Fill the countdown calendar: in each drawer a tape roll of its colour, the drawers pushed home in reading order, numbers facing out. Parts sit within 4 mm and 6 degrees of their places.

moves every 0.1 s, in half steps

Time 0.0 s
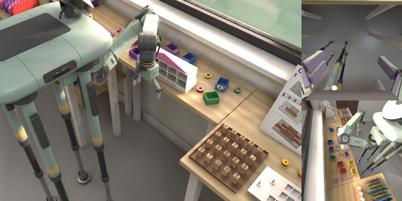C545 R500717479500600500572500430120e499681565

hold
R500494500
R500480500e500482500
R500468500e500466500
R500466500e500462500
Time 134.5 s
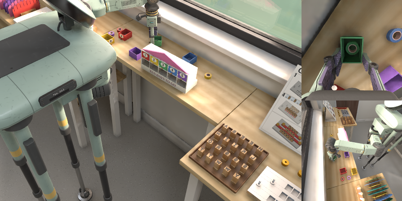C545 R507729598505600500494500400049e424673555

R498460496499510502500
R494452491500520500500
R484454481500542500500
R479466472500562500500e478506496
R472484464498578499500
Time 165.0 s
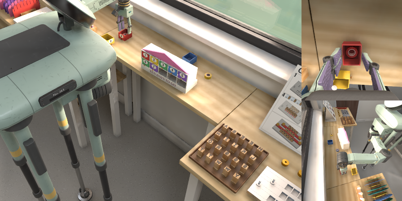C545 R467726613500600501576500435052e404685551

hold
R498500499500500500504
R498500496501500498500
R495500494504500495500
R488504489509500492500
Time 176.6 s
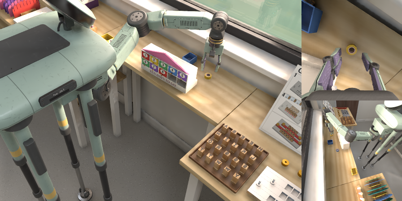C545 R576723528500600500596500471052e490679548

hold
hold
R500510500500500500494
R500522500
R500534500
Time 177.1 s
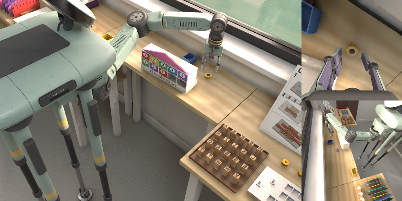C545 R576725528500600500596500471047e489680549

R500540500
R500532500
R500520500500500500486
hold
R500502500
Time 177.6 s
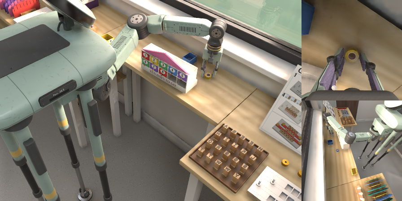C545 R576733528500600500596500471036e489683550

hold
R500498500
R500486500
R499472502
R487458510500496500500
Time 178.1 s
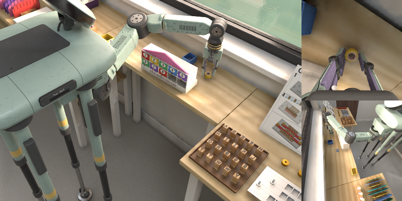C545 R576730528500600500596500471034e489682550

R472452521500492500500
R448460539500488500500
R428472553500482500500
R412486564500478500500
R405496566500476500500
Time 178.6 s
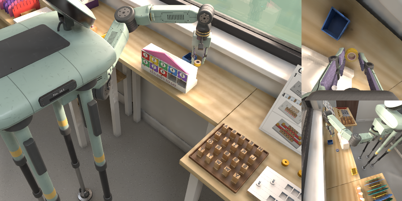C545 R560720540500600501599500485034e472677556

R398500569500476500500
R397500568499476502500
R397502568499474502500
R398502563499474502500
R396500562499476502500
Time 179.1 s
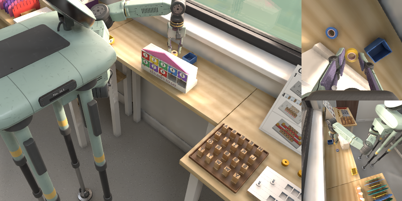C545 R531721559501600500600499509034e442678560

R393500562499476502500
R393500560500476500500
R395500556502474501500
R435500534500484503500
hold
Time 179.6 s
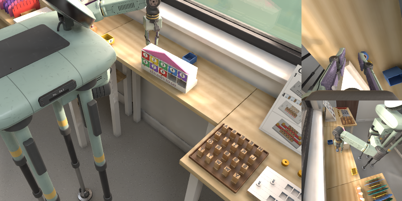C545 R505720573501600500595499530032e418680556

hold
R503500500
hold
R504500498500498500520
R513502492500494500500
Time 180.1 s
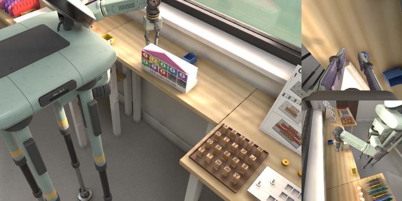C545 R506721573500600500595500531033e419680556

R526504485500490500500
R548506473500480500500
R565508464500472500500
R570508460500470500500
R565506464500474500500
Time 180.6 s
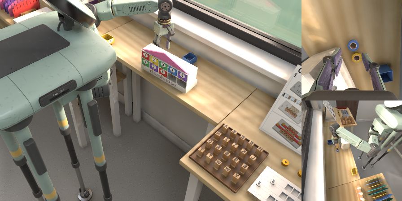C545 R521723564499600500586500551052e430677558

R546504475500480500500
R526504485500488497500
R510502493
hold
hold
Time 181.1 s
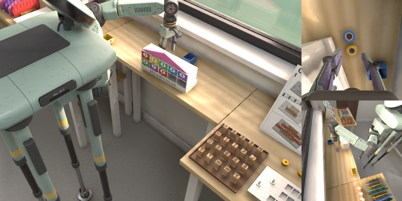C545 R526723561500600500582500557052e436676559

R500512500500500500494
R500524500
R500534500
R500538500
R500532500
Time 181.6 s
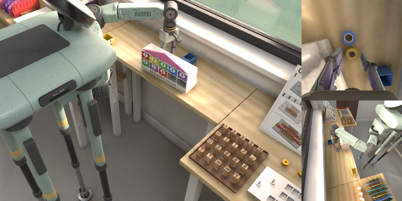C545 R526731561500600500582500557046e436679560

R500520500500500500485
R500508500
hold
hold
R500498500
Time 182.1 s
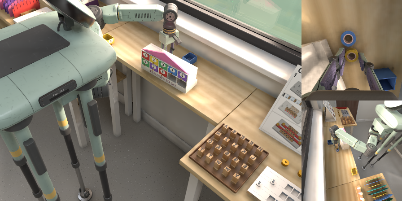C545 R526733561500600500582500557034e436680560

R500488500
R497474500500500500496
R486460505
R472454514500498500500
R446458525
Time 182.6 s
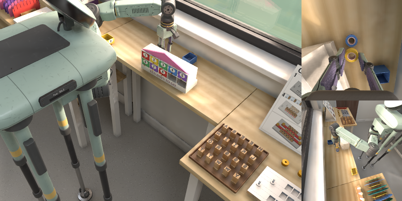C545 R522723563501600500582500558034e433677558

R424470535500496500500
R406484542499494502500
R398496546499494502500
R393500550500494500500
R390502550500494500500
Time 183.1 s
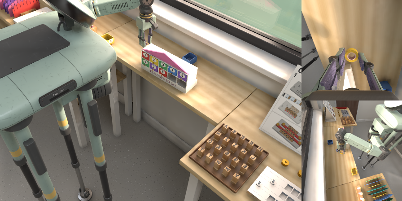C545 R498721574501600500579499562034e411678553

R394500548500494503500
R394500548500494503500
R394500548499492502500
R397500548500492500500e444502461
R394500548502494501500e450480453
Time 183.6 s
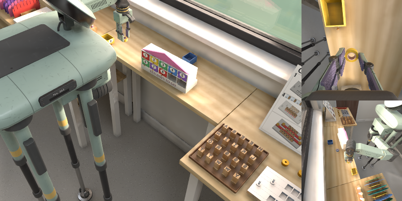C545 R465721589501600499574500567034e393682543

R397500548502494501500e458482456
R408500543502494501500e468496469
R420502537
R445500526500498503500
R466500515
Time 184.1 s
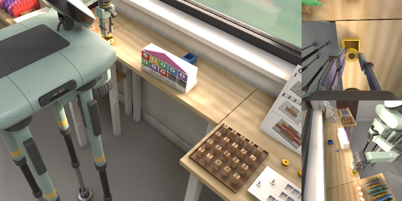C545 R444721599500600500572500570034e384681535

R486500505500498500500
R497500500
hold
R502500501
hold
R500504500
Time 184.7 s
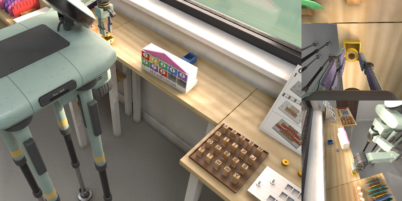C545 R443721599500600500571500570034e384681534

R502510501
R502518501
R501522498
R500518500
R500512500
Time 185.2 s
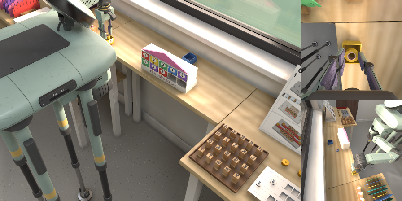C545 R443725599500600500571500570034e383683535

R500506500
R500502500502500501524
hold
R500500500500500500500
hold
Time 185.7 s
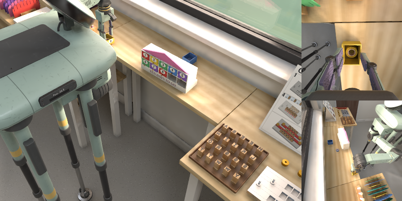C545 R443726600500600500571500570044e383683535

hold
hold
R500500500500500500504
R502500497503500502500
R506500492504500505500
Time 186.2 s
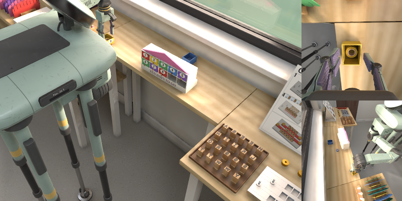C545 R443726599499600501571500570062e383683534

R511504488507500508500
R512508487510500510500
R512516487510500510500
R510522490507500508500
R505520494505500504500
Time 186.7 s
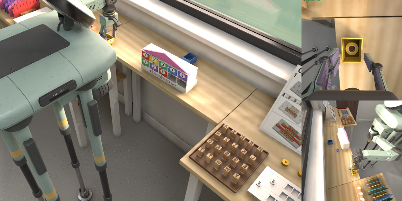C545 R446729596491599508571500570062e383681534

R502514497503500502500
R501506498
hold
hold
R500500500500500500483
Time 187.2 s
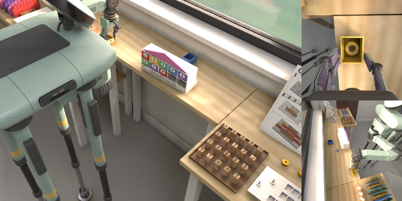C545 R447731596490599510571500570062e383682533

hold
hold
hold
hold
hold
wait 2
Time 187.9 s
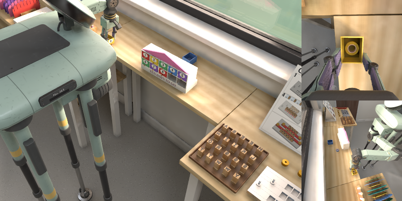C545 R447731596490599510571500570049e383682533

hold
hold
R500488500
R500474500
R505460494
R510452483
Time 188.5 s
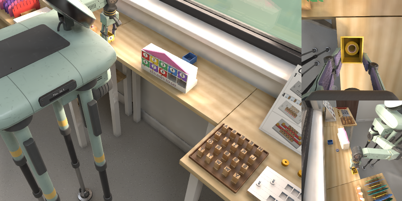C545 R447725595490599510571500570049e383679533

R522456464
R534468445
R541482428
R547496418500500500500
R550502410500502500500
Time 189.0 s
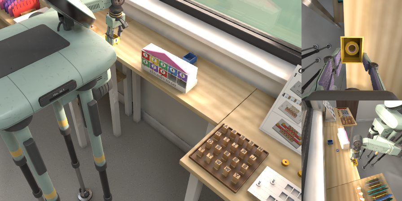C545 R456719579490599511571500570049e384673530

R548502409500506500500
R546500409498514499500
R547500408497524500500e510498510
R547502408499536502500e514508521
R547502410500542500500
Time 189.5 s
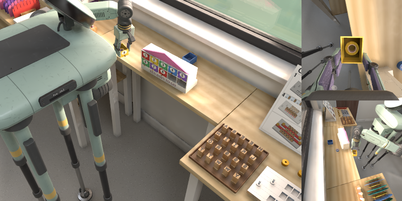C545 R470719551491599514585500552049e386671532

R547502410498546499500
R550502410497546500500e537508540
R554502408497548500500e551506548
R556504409498550499500e561496546
R558504413498550499500e570484543
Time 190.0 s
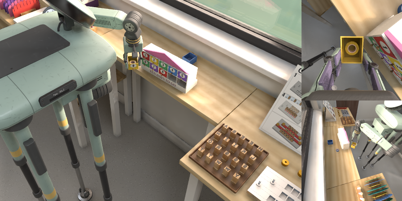C545 R484720526498599517599500511049e398671542

R561506416500548500500e582476541
R566508419500548500500e597478540
R569506422498548499500e620500550
R572506424498548499500e631508548
R576508429500546497500e644518541
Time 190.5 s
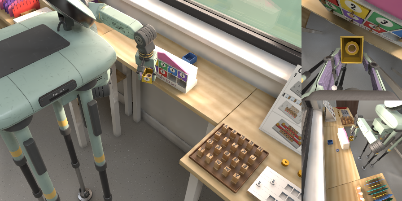C545 R502721505505598517594501466049e428667553

R576508442502542497500e629512524
R570506457505536496500e601498506
R557506478509526494500e575506504
R544504495512516491500e555520506
R526504505510506490500e529516504
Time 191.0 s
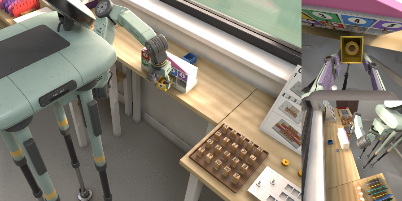C545 R518723497514597522583500444049e454670556

R511502508508502493500
R504502505
hold
R502500501
hold
hold
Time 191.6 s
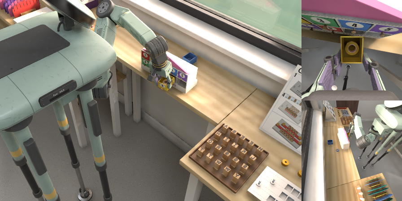C545 R519723498516596524583500444049e455671556

R503502502501498498500
R508504503
R509506504
R511506506502500501500
R511506506
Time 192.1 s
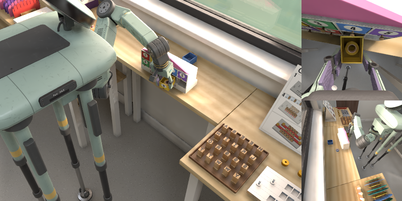C545 R521725499516595525583500444049e456671556

R510504507500500500500
R510500513495506504500
R510494520491512506500
R509492524487516508500
R509490524488514509500
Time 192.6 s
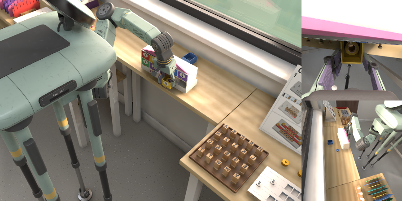C545 R523724504514597518579500438049e454676559

R507494518494510505500
R506496509499504502500
hold
hold
hold
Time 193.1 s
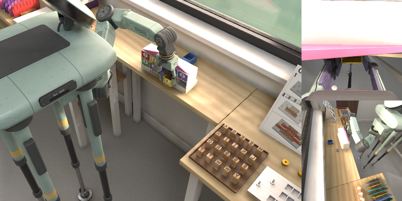C545 R525723506511598514576500435049e454679560

R500500500500500500510
R500500500500500500508
hold
hold
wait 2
R493500492
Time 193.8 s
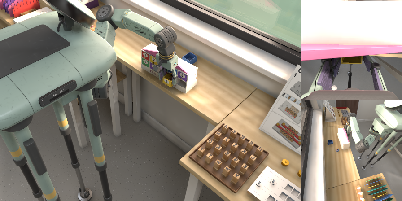C545 R525723506512598514576500435057e454679560

R483498480
R473498470
R466498462
R474498461
R496500469
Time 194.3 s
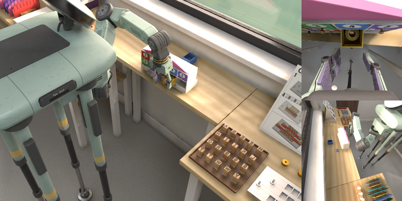C545 R518723498512598514576500435057e454676559

R511500478
R523500490
R528500503
R528500519
R528500529
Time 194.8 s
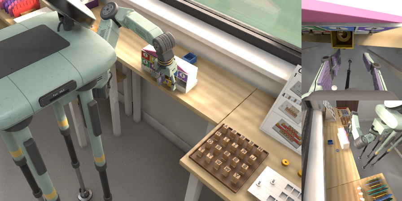C545 R524723497511598514576501435057e460674557

R528500533
R522500527
R516500519
R509500512
hold
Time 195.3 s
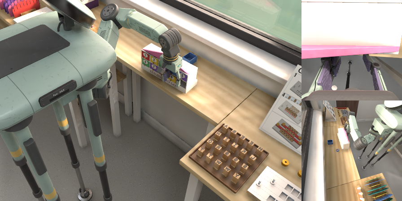C545 R529723503511598514576500435057e459676558

hold
hold
R493498492
R484492485498498499500
R472476487498492499500
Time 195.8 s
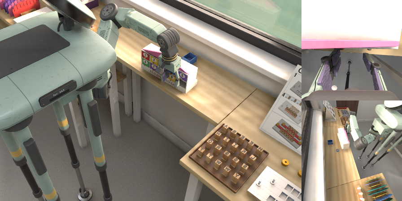C545 R527722502512598514576500435057e459676558

R466454495499486502495
R466430512498478503500
R467410528498468503500
R469404544498460503500
R473410560496452502500
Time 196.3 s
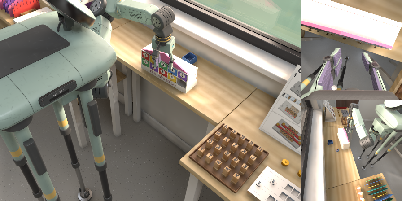C545 R518702506507599514590500456052e449667555

R478428579493438502500
R482450594493426502500
R491480606493418502500e446476482
R499500614493412500500
R506516619494408498500
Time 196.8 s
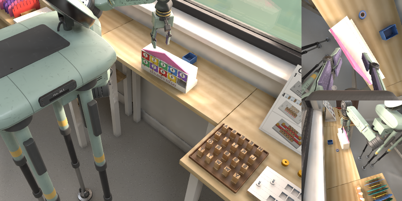C545 R515692536497600507594500534052e434661551

R511530616495412496500
R514542608495416496500
R513552602496420495500e496526515
R508568589499432494500e495548526
R506582569499448494500
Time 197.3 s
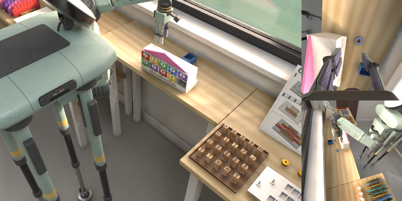C545 R518706563498600500548501588052e432666554

R503588550500462497500
R502584531501476498500
R500566517501486498500
R500540510501492498500
R500516503
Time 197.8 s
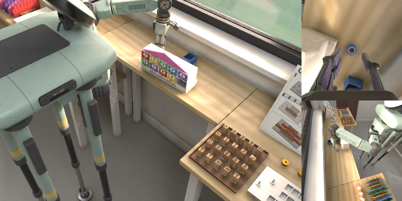C545 R518722569500600500532500595052e430675557

hold
hold
R502500501
R502502501500500500494
R500512500
R500522500
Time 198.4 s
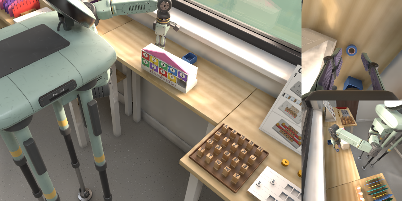C545 R518724569500600500532500595049e429675557

R500534500
R500540500
R500532500
R500520500500500500485
hold
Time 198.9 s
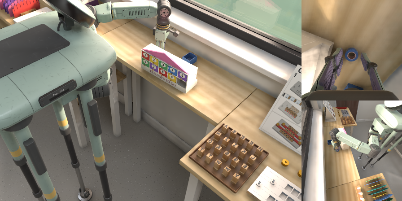C545 R518732569500600500532500595046e429679559

hold
R500500500
hold
hold
R500498500500500500496
R500488500
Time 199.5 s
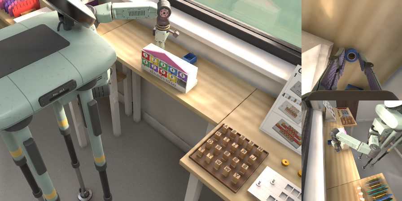C545 R518732569500600500532500595034e429679559

R503474500500498500500
R514460495500488500500
R530450490500474500500
R555456484500452500500
R577472478500434500500e575490504
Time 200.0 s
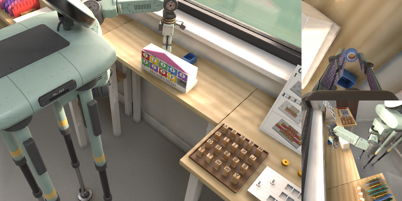C545 R527721566500600500504500600034e436672557

R593488472500420500500e589498504
R600498473501412498500e594490495
R592500474503418500500e588504496
R584500475501426498500e579510494
R560502483501446498500
